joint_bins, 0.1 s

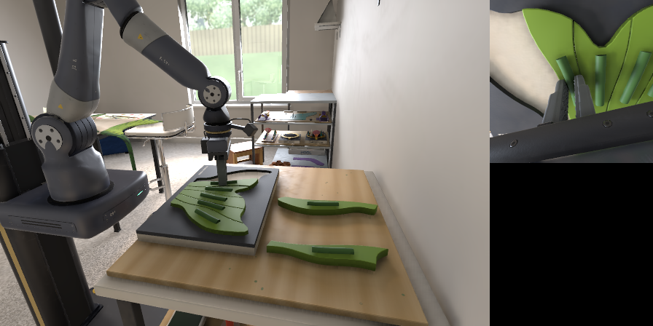R joints -10 31 100 0 49 -3, 454 69 59, 1 0 -100, 22 -97 0, 12. Torso joints 442. Base. Camera 678 -548 348, -24 90 -35, 97 24 -4

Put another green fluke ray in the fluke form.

128 128 128 128 128 128 1 128 128 128 128
